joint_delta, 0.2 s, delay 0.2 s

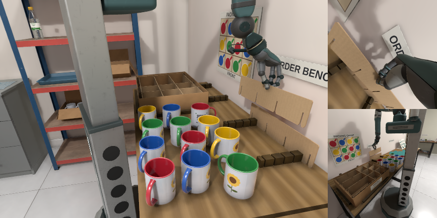R joints 37 67 108 -33 -28, 468 -309 210, -11 -27 -96, 97 -26 -3, 0, tips 15 40 124, 21 51 125, 3 52 124. Torso joints 963. Base. Camera -190 -738 442, 42 81 -41, 88 -47 -5

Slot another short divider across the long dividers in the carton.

R389494563438501500t505533482i497478488m502490494 B500500500
